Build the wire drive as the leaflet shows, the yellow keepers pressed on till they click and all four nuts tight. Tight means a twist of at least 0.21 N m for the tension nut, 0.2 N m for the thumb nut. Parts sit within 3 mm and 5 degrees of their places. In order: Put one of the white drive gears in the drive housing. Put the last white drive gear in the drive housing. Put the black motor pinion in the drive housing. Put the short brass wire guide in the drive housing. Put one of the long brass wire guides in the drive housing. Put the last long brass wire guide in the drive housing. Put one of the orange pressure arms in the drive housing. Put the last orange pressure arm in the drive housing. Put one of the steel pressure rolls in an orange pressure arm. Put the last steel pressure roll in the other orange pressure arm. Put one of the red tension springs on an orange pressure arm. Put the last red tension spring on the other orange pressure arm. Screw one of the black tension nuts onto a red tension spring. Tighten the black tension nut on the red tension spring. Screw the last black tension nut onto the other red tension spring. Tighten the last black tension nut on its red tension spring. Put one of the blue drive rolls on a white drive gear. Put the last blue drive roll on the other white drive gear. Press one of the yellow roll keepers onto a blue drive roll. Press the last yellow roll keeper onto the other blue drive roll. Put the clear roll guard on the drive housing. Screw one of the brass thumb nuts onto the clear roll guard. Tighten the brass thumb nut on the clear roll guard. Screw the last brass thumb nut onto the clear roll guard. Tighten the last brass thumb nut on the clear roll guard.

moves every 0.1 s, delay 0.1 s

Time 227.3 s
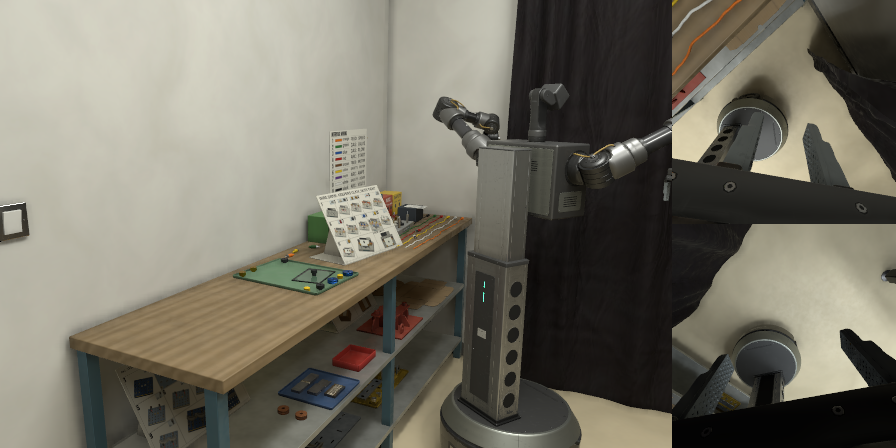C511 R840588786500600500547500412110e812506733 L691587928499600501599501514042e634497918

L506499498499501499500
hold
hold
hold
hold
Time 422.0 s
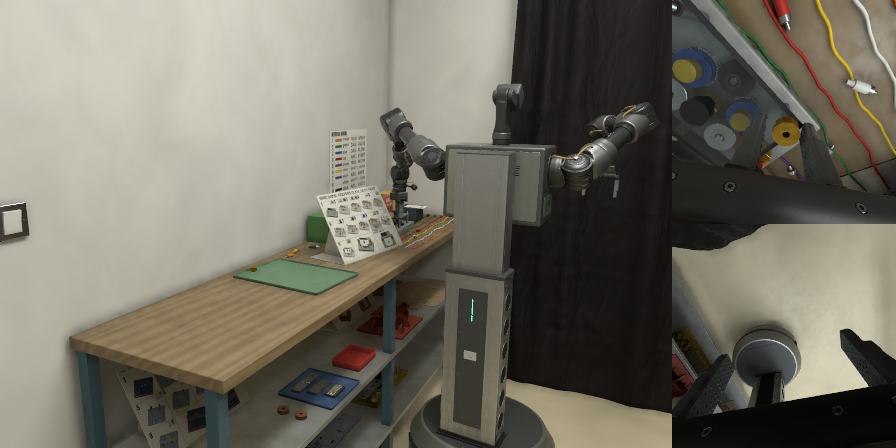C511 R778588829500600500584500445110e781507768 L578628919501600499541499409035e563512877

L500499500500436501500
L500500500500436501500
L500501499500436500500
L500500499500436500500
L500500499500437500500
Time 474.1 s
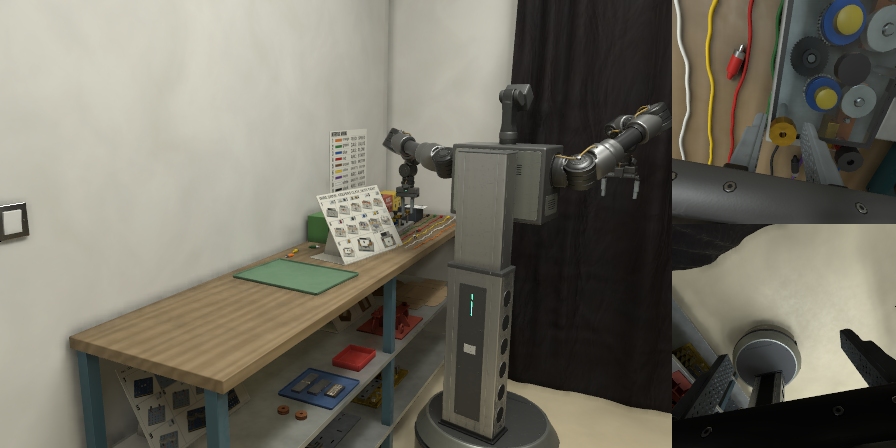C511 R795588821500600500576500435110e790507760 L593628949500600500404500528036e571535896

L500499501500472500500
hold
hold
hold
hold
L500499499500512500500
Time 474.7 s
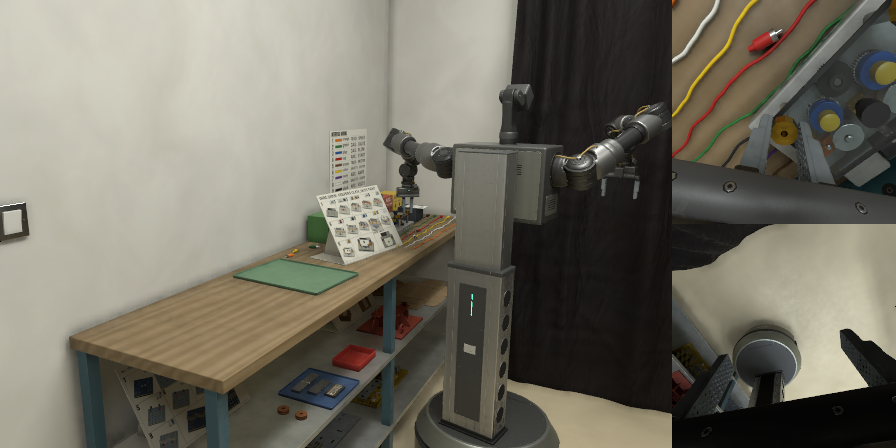C511 R795588821500600500576500435110e790507760 L593628949500600500400500493025e571534897

L500499499500534500500
L500500499500551500500
L499500499500558500500
L499500499500560500500
L499500499500560500500
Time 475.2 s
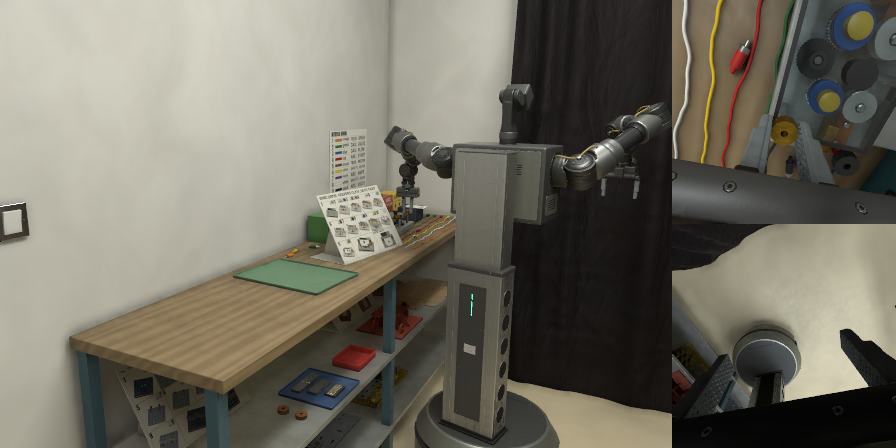C511 R795588821500600500576500435110e790507760 L593628949500600500418500557025e573531897

L498500499500559500500
L498500499500559500500
L498500499500559500500
L497500499500558500500
L497500500500559500500
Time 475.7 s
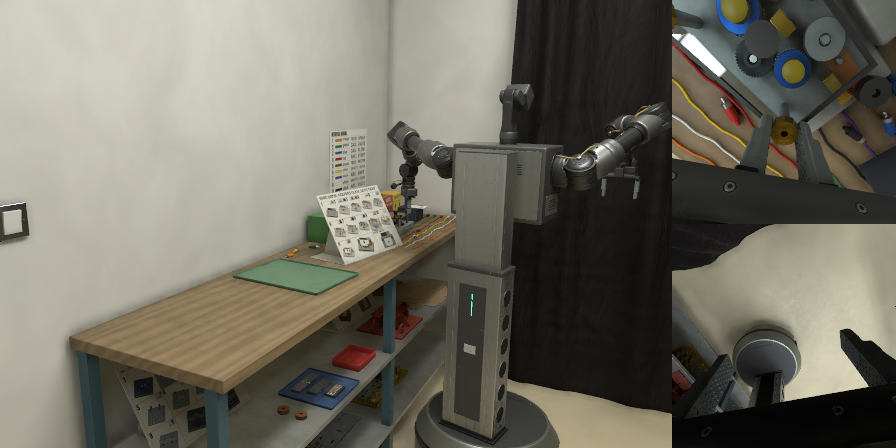C511 R795588821500600500576500435110e790507760 L593628949500600500506500600025e576525897

L497500500500559500500
L497500500501559500500
L497500501501559500500
L497500501501559500500
L497500501501559500500
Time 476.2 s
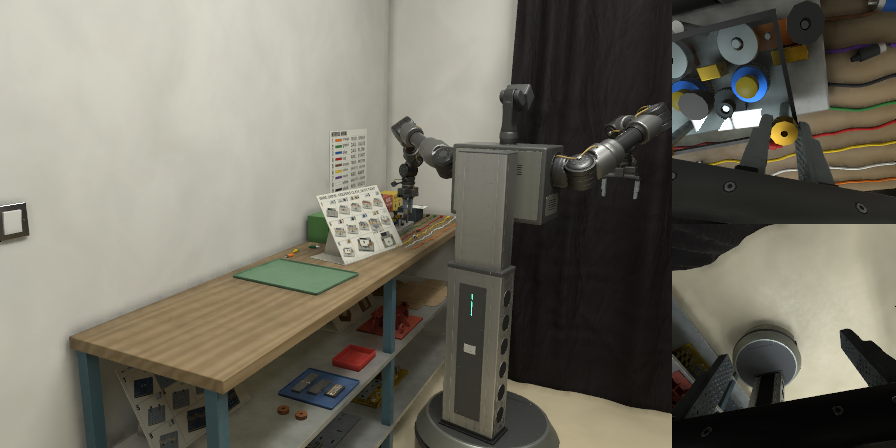C511 R795588821500600500576500435110e790507760 L593628949500600499588500548025e582520897

L497500502501559500500
L497500502501560500500
L497500502501559500500
L498500502501560500500
L498500502500559500500
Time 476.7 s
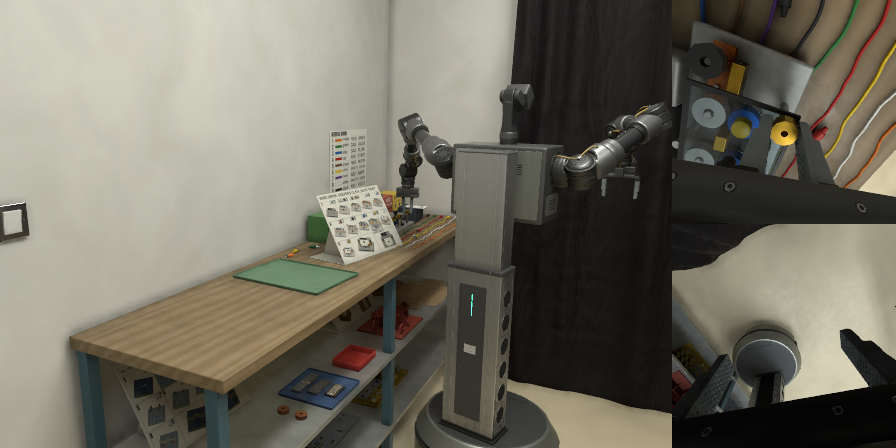C511 R795588820500600500576500435110e790507760 L593629949500600499587499452025e589516898

L498500502500560500500
L498500501500548500500
L498500501501526500500
hold
hold
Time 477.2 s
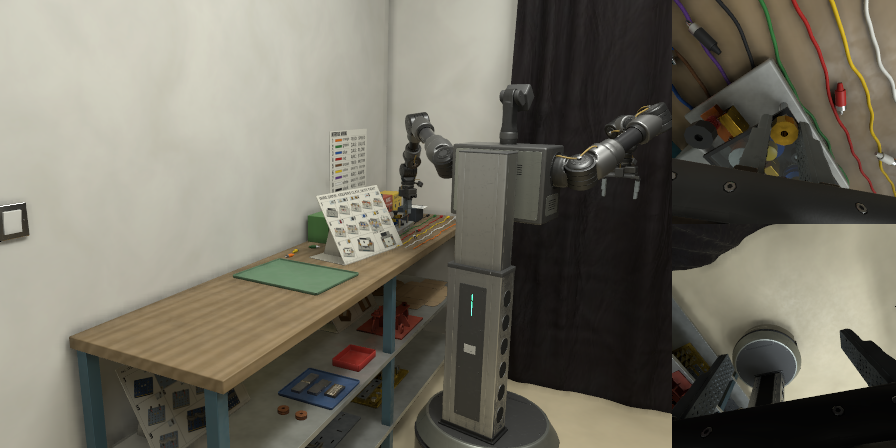C511 R795588821500600500576500435110e790507760 L592628949500600499533499406025e595514899

hold
L499500502500512500500
L499500502500522500500
L500500502500519500500
hold
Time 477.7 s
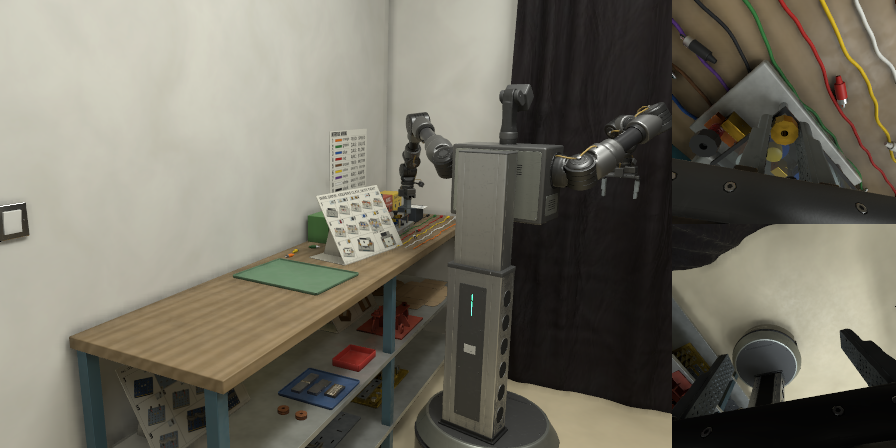C511 R795588821500600500576500435110e790507760 L592628949500600499515499401026e597514899

hold
hold
L500503501
L500506501
L500509501
L500511501
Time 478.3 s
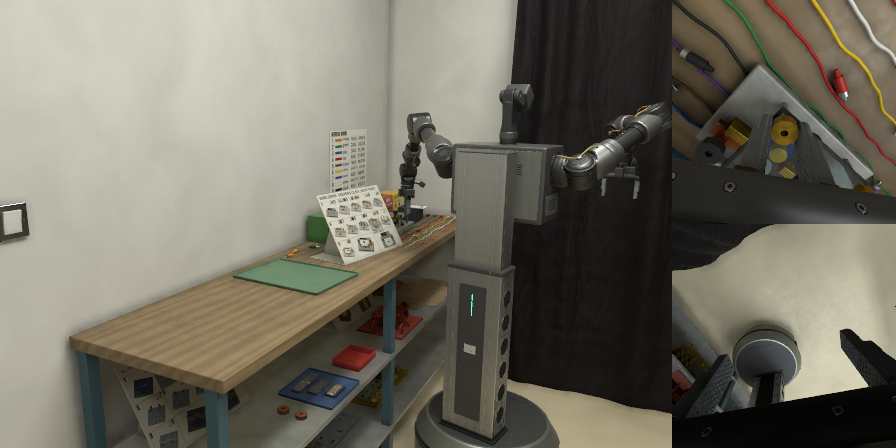C511 R795588820500600500576500435110e790507760 L592629949500600500511500401025e597515899

L499512501
hold
hold
L499506501
L499501501
L500498501
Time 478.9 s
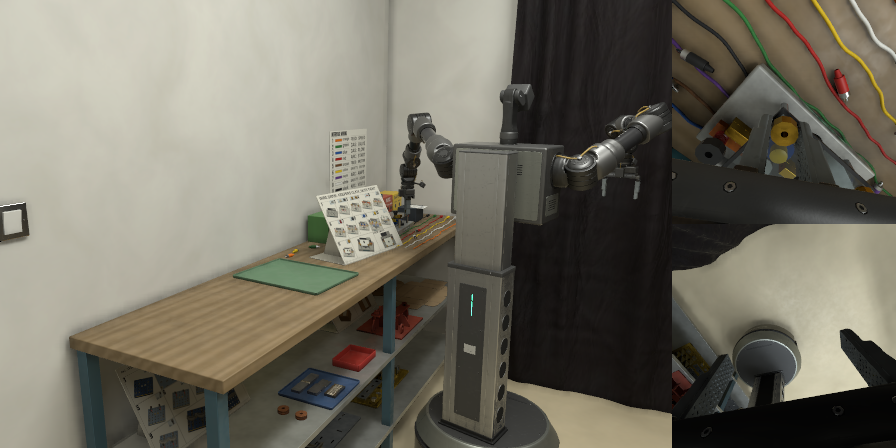C511 R795588820500600500576500435110e790507760 L592629949500600500511500401025e597515899

L500495501
L500493502
L500491502
L500490502
hold
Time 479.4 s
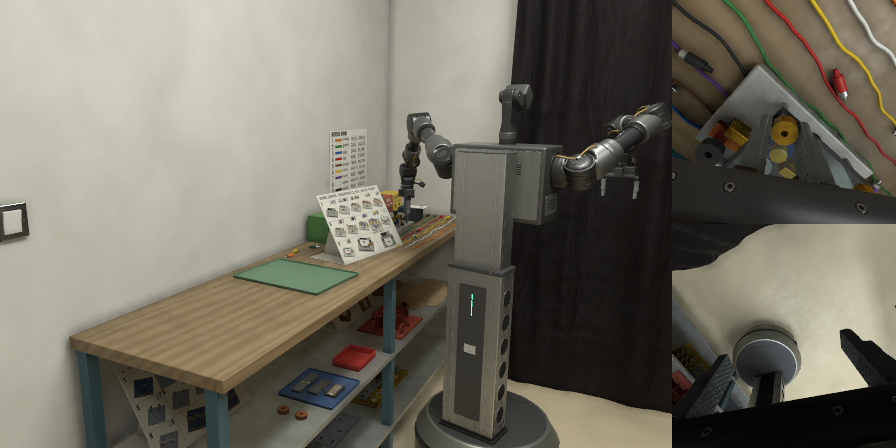C511 R795588821500600500576500435110e790507760 L592628949500600498511498401026e597514899

hold
hold
L500497502
L500499501501499500510
L500500501501499500506
hold
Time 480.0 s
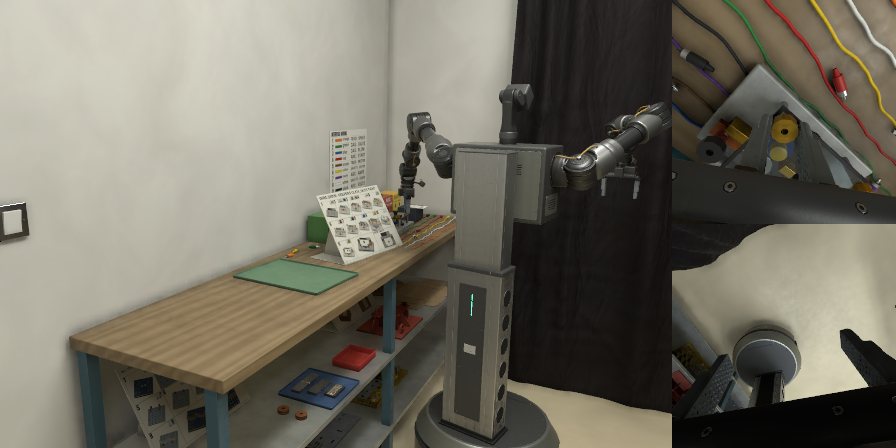C511 R795588821500600500576500435110e790507760 L592628949500600499511499401026e597514899

hold
L500499500501498500500
L500495500500490501500
L500491500500481501500
L500489500500476500500
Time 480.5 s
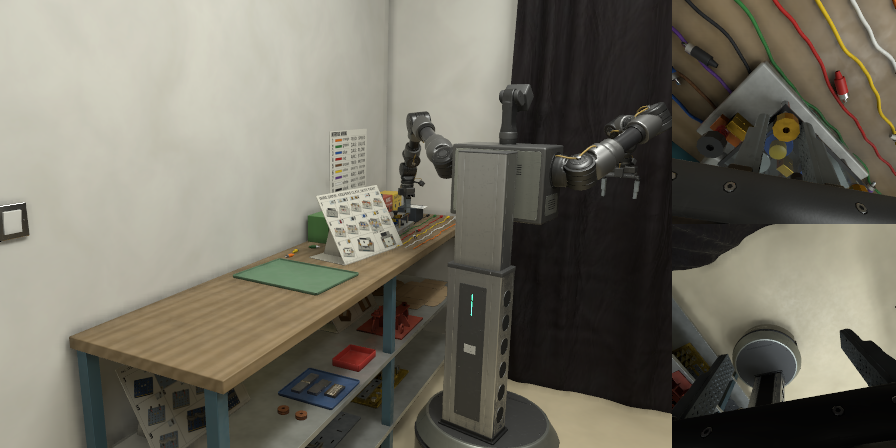C511 R795588821500600500576500435110e790507760 L592626949500600499524500403031e596513898

L500491499500476500484
L499495499500484500500
hold
hold
hold
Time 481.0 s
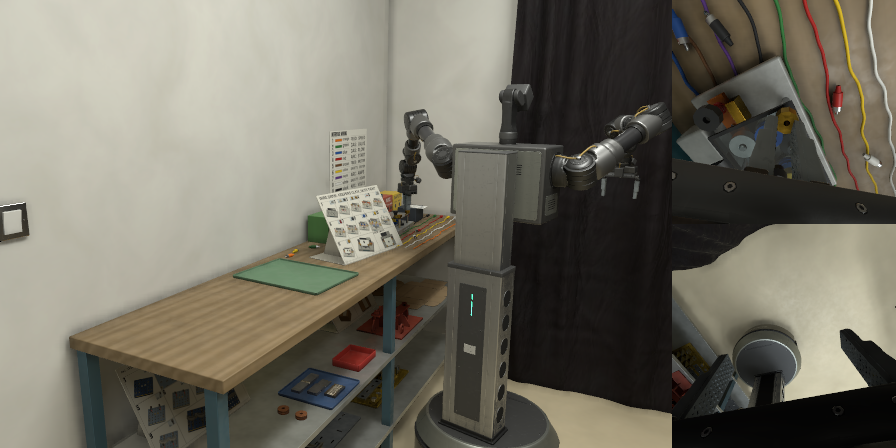C511 R795588821500600500576500435110e790507760 L592624949500600500545500411015e593511897

hold
L502499499
hold
L502500499
L501502500
L501504500
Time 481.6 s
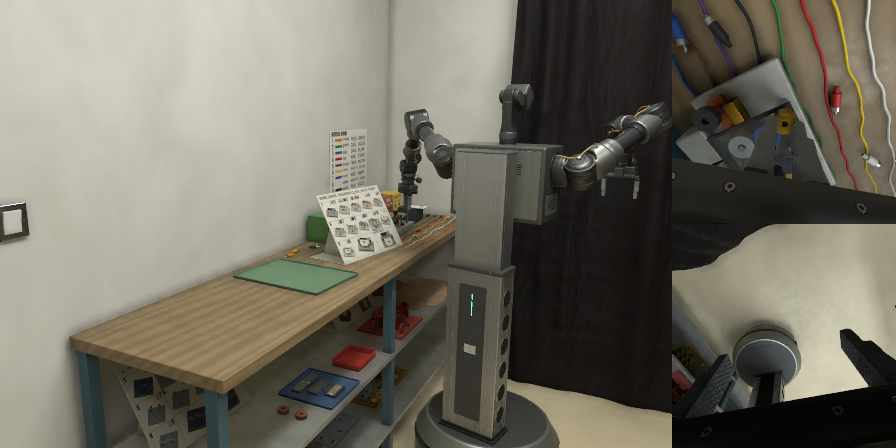C511 R795588821500600500576500435110e790507760 L593624949500600500545500411015e594511897

L500506500
L500509500
L499514499
L499519499
L499524500499503500500
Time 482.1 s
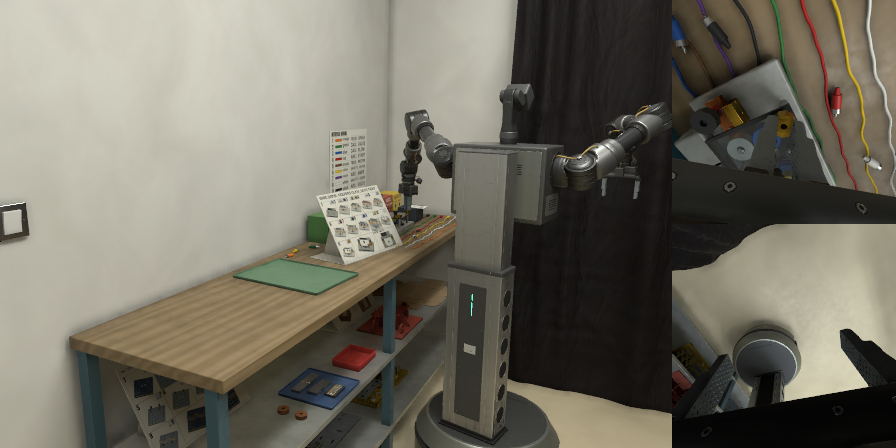C511 R795588820500600500576500435110e790507760 L593625949500600501545501411014e594513898

L499525500499515499500
L499525500499528499500
L498525500499537500500e505510505
L497525500499536500500e502511505
L496525500499524500500e499511504
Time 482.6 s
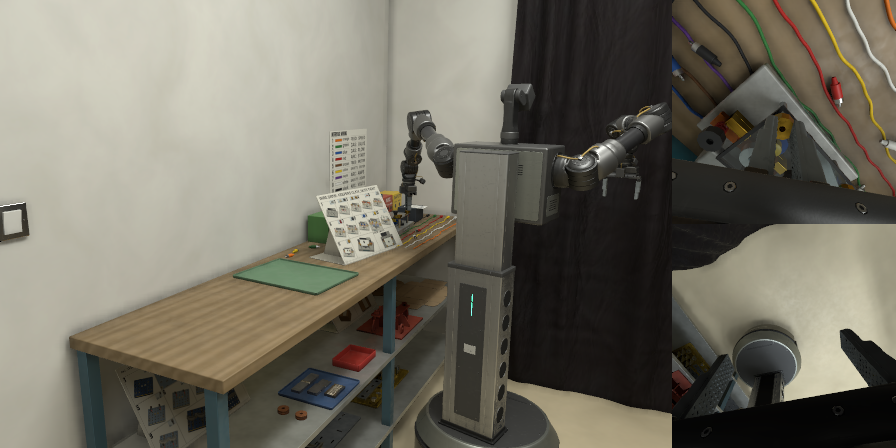C511 R796588819500600501576501435110e790507760 L594625949500600501509501400015e597513899

hold
hold
hold
hold
L498512501
L500501500
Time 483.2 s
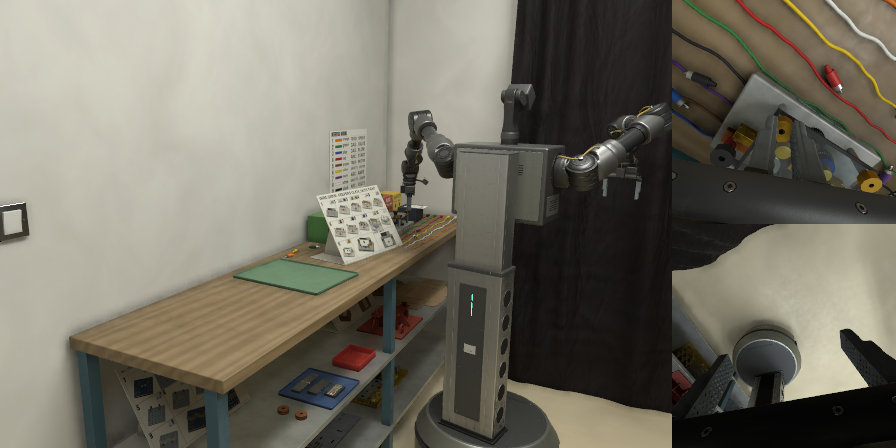C511 R796588819500600501576501435110e790508760 L594625949500600500495500400015e597513899

L503497500501501503500
L504494500503501506485e511490498
L505494498e506494499
L503496498502500502500e498498499
Le497500500
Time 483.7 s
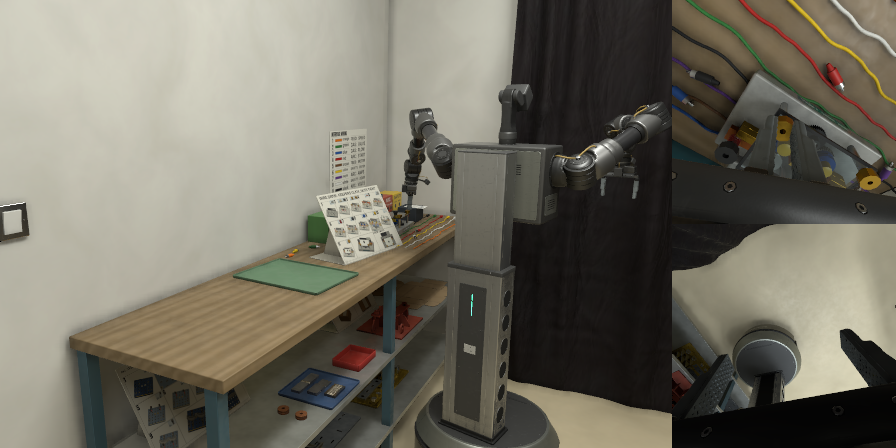C511 R795588821500600500576500435110e790507760 L596623948494600502494502400003e599509897

hold
hold
hold
hold
hold
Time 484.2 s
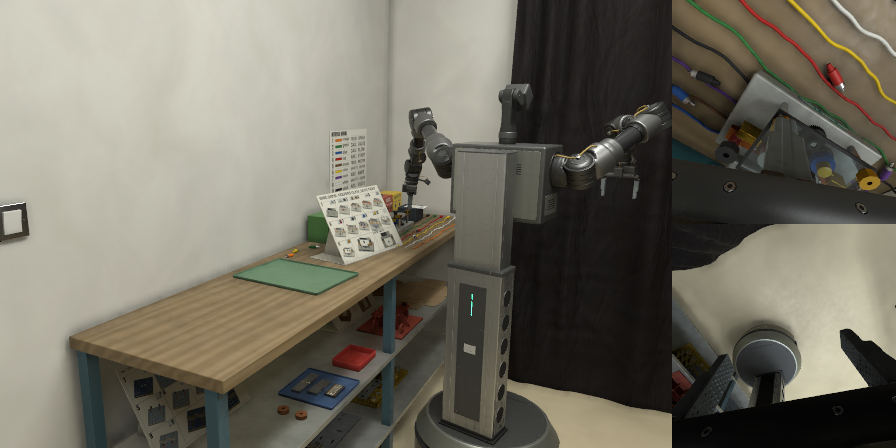C511 R795588821500600500576500435110e790507760 L595623949494600503494502400000e599509897

hold
hold
hold
hold
L500503499
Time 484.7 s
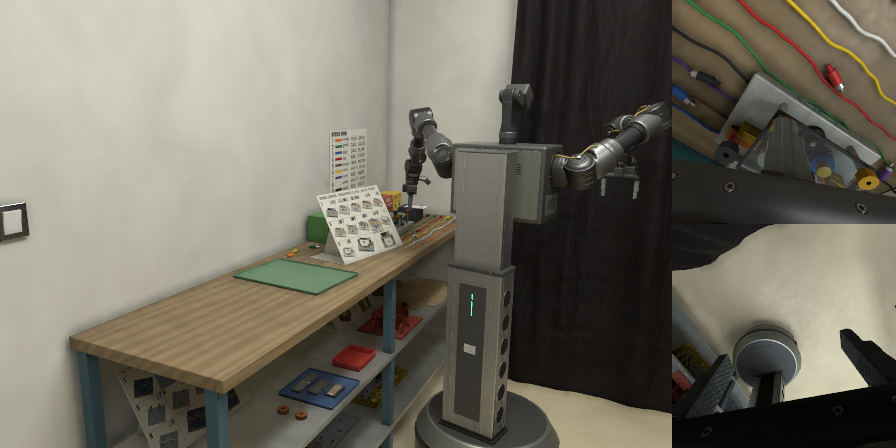C511 R795588821500600500576500435110e790507760 L595623949494600503494502400000e599509897

L500508499e495507502
L497513500e490512504
L495516501e491514505
L493523502e494518507
L491530502e496521508
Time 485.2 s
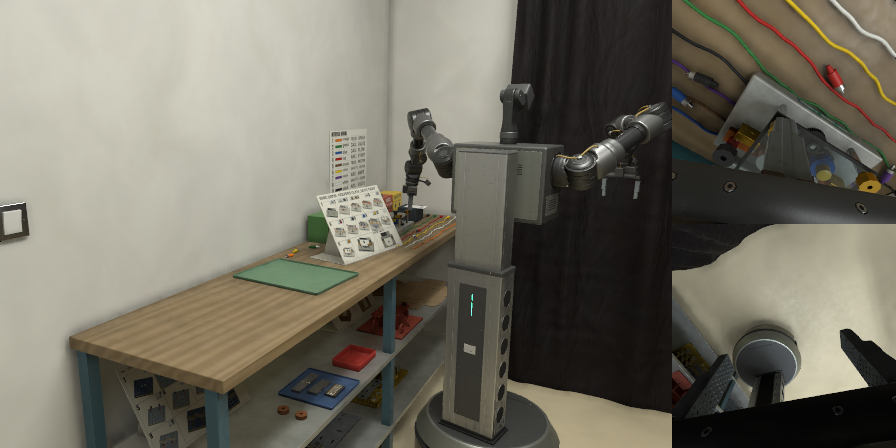C511 R796588819500600500576500435110e790507760 L595625948494600504494503400000e596512898

L490532500
L498507507499500500510
L497508507499500500505
hold
hold
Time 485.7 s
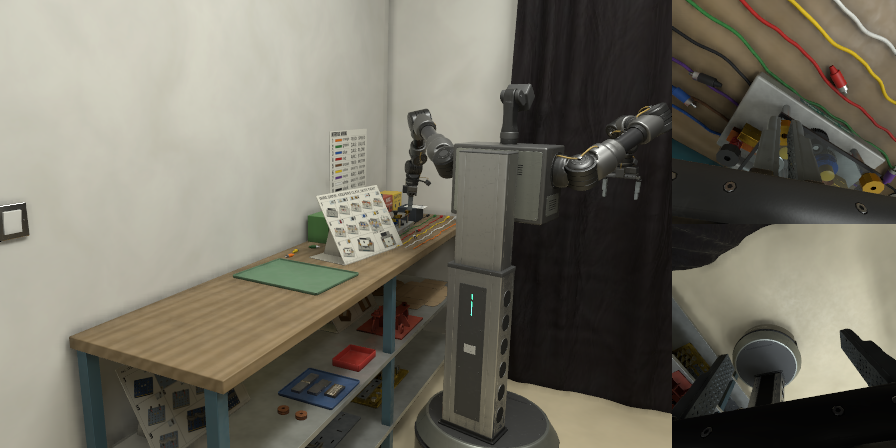C511 R795588821500600500576500435110e790507760 L595625950495600503494502400012e596511898

hold
L496514505
L494519505
L492525505
L490530505500500500500
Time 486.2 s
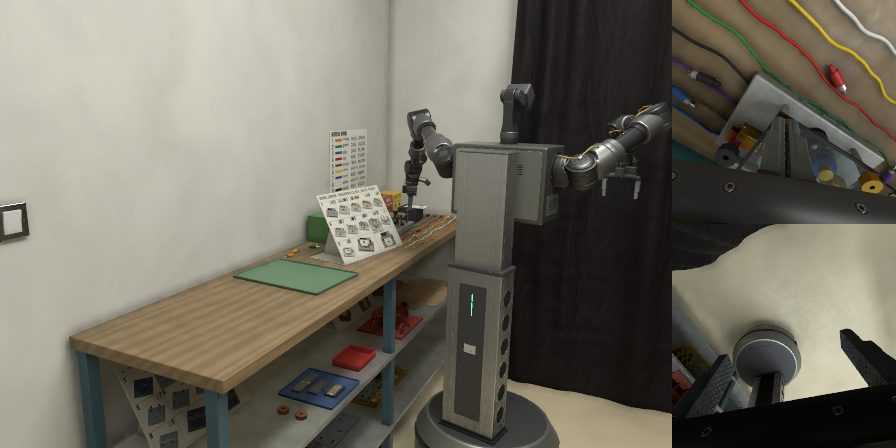C511 R796588819500600501576501435110e790507760 L595625949494600504494503400001e596513899

L490531504
L497508508
L497508508499500500500
hold
hold
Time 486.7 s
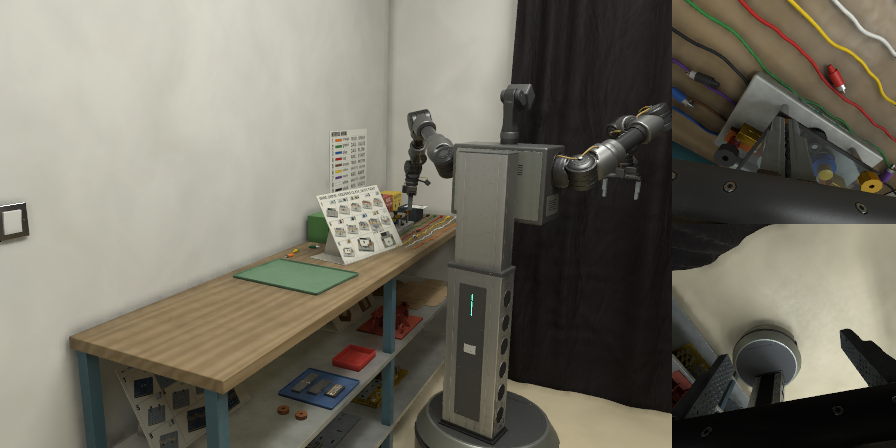C511 R795588820500600500576500435110e790507760 L595625949495600501494501400004e596512898

hold
hold
hold
L497507506
L497506505
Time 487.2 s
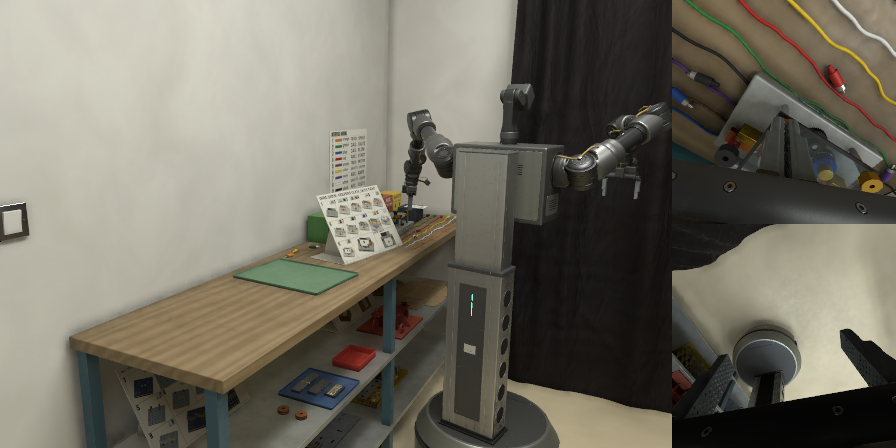C511 R795588820500600500576500435110e790507760 L595625949495600502494502400003e596512898

L497505505
L498504504
hold
L498503503
L499502502
hold
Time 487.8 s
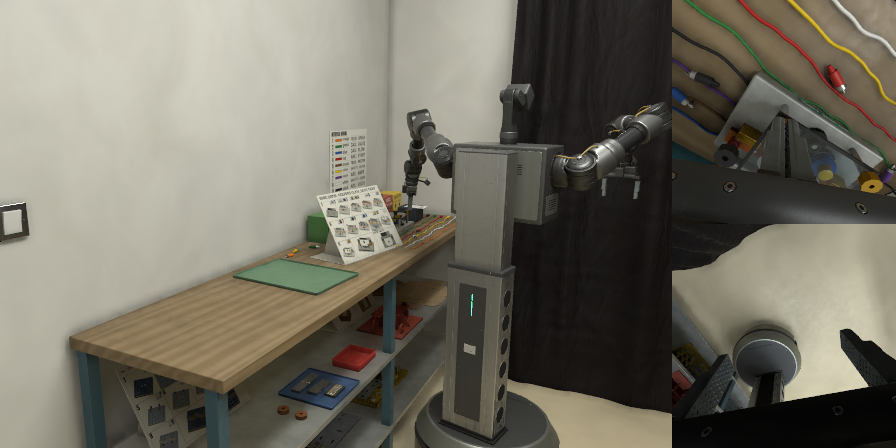C511 R795588820500600500576500435110e790507760 L595625949495600502494502400001e596511898

L499501502
L499498502
L499496501501496500500
L500496500501482499500
L500498499502467499500
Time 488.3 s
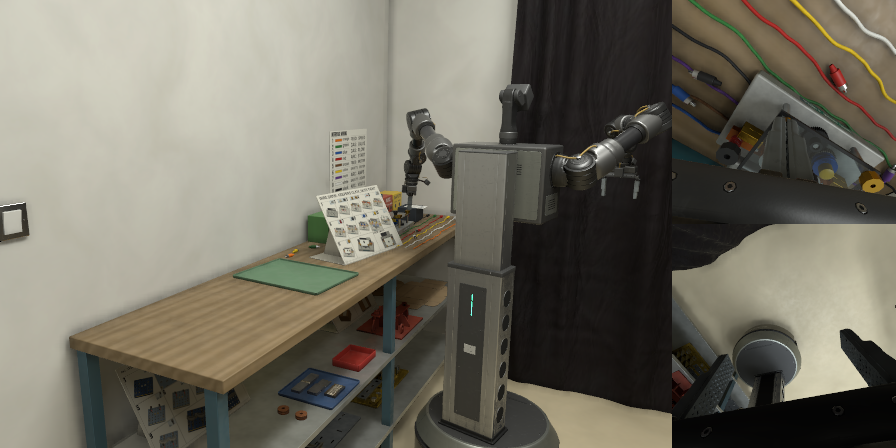C511 R795588821500600500576500435110e790507760 L595624950495600503498503400000e595510897

L500500499503458499500
L500501499503456499500
L500501499502457499500
L500500499502457499500
L500500499503457499500
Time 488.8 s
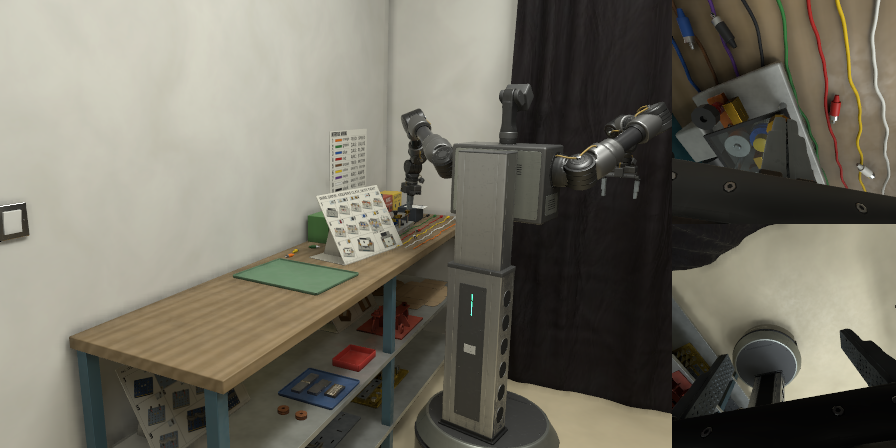C511 R795588821500600500576500435110e790507760 L595624949494600503563506423000e589513897

L500500498503460499500
L500500499502475499500
L500500500500490500500
hold
L500501500500500500500
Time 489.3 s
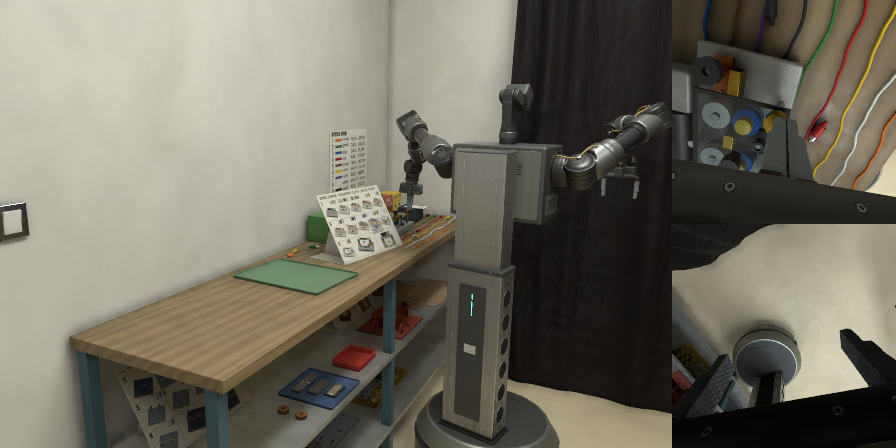C511 R795588821500600500576500435110e790507760 L595624949494600503591507459000e586515897

hold
L500500499
hold
L500502499
L499506500
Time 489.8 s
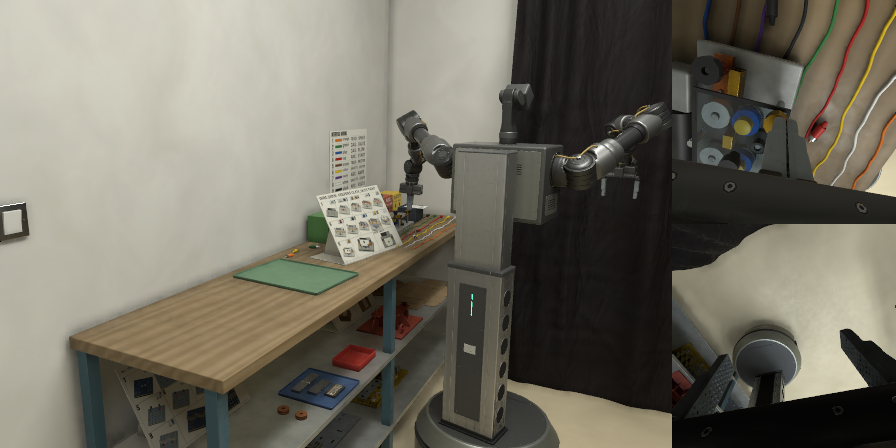C511 R795588821500600500576500435110e790507760 L595624949494600504591507458000e586515897

L498510500
L497514501
L496517499
L495517498
L494517496
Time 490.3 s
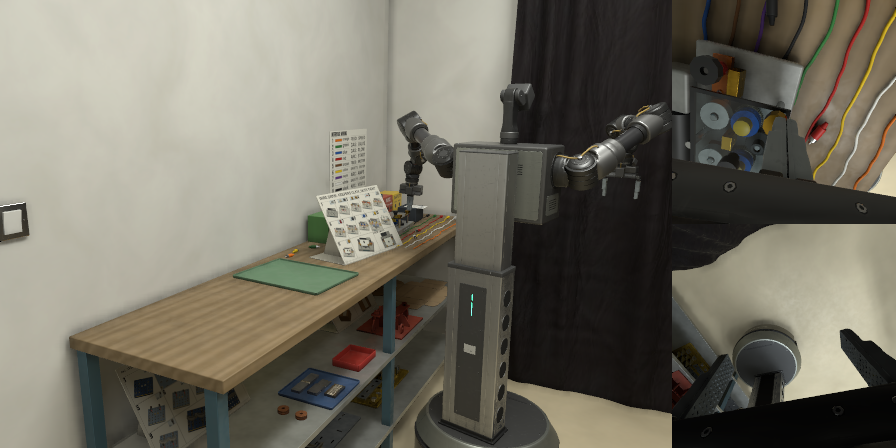C511 R796588819500600500576500435110e790507760 L595625949494600505591507459000e585516897

L493517494
L492517492
L491517490
hold
hold
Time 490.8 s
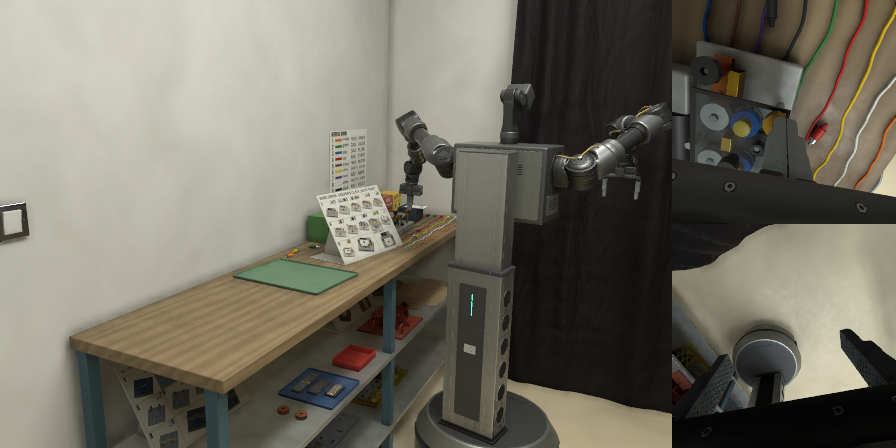C511 R796589820500600500576500435110e790507760 L595625949495600507591507458000e583515896

L491517489
hold
hold
L493512492
L495508495
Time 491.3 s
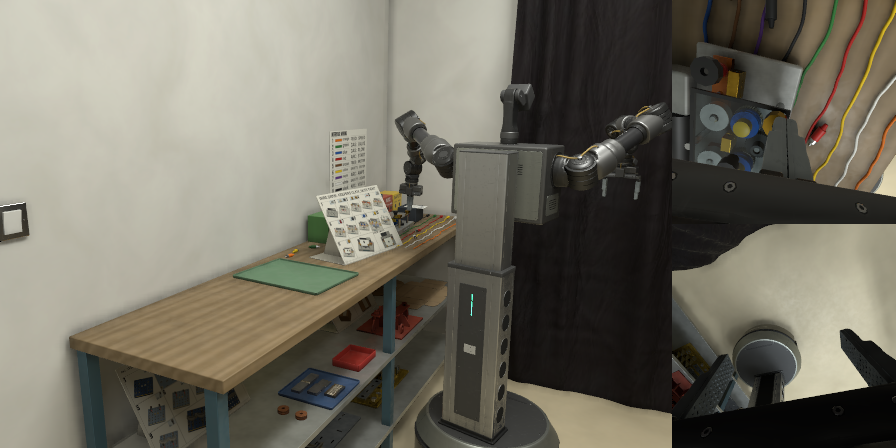C511 R796589820500600500576500435110e790507760 L595625949495600507591507458000e583515896

L498503498
L500497499
L498488496
L496480490
R501500498 L492484477
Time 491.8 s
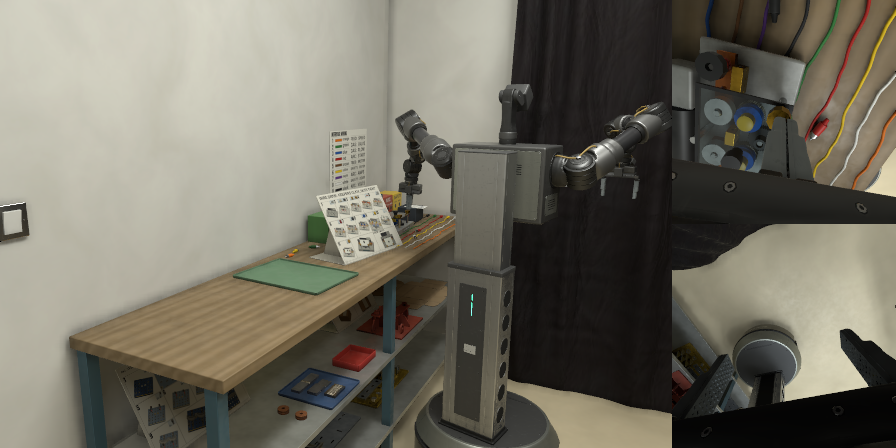C511 R795588821500600500576500435110e790507760 L593621947494600504591507459000e583512894

L487493465
L483499458
R499500500 L481501457
L481501458
L481501460
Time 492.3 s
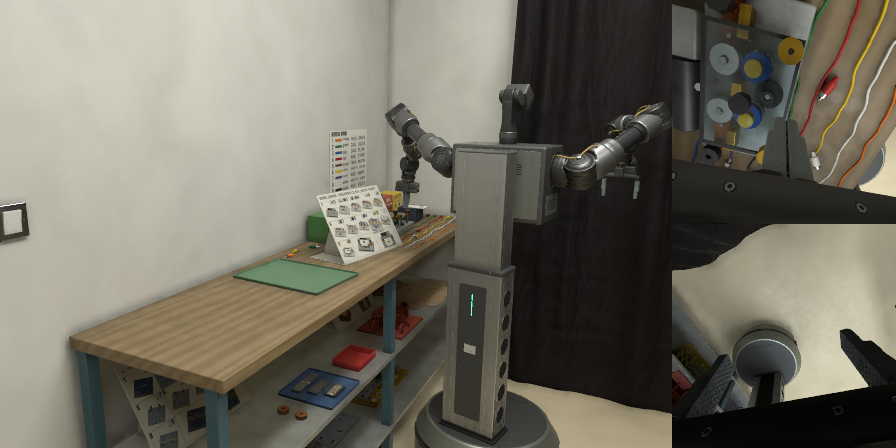C511 R795588820500600500576500435110e790507760 L586619928494600504591507458000e569506884

R500501501 L487504470
L492508482
R500500501 L496510491
L497510494
L498507496
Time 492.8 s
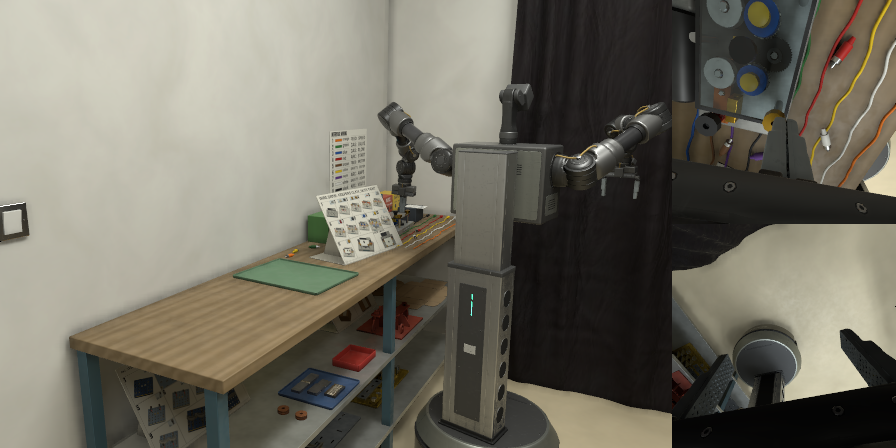C511 R795588821500600500576500435110e790507760 L582622919494600504591507458000e563506880

hold
hold
hold
L500500500
L499501501
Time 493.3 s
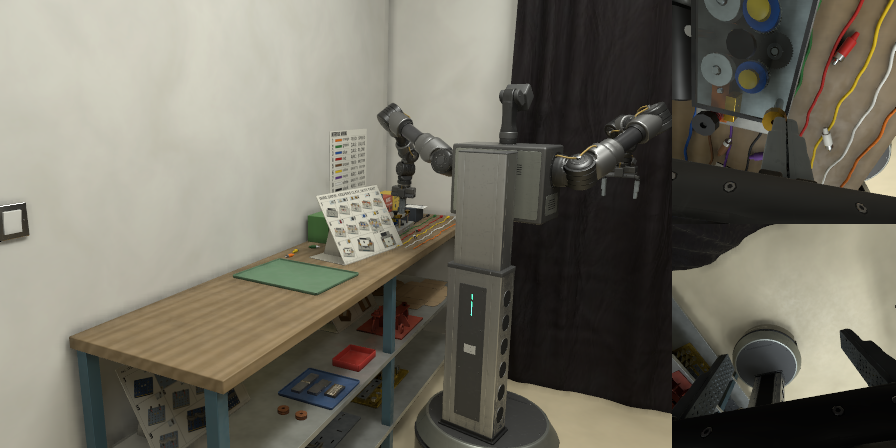C511 R795588821500600500576500435110e790507760 L582623918494600504591507458000e563507880

L498502502
L498504502
L498507501
L498510500
L497512500
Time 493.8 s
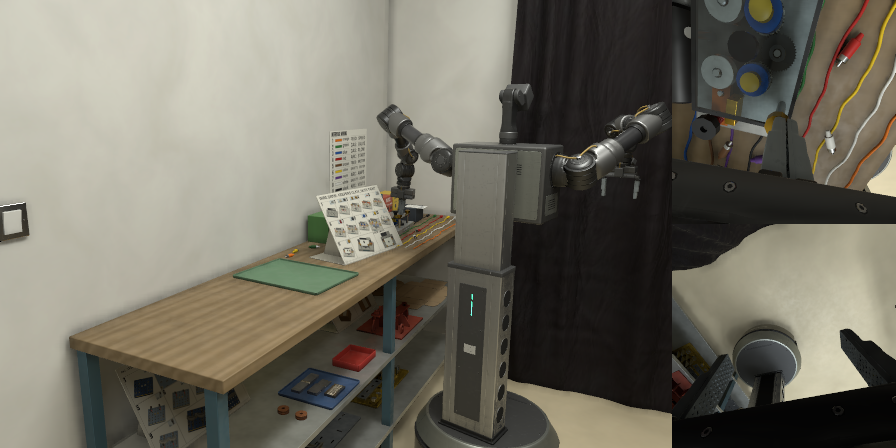C511 R795588820500600500576500435110e790507760 L581625919494600504591507458000e562508881

L496514499
L495515498
L495515496
L494515494
L493515493
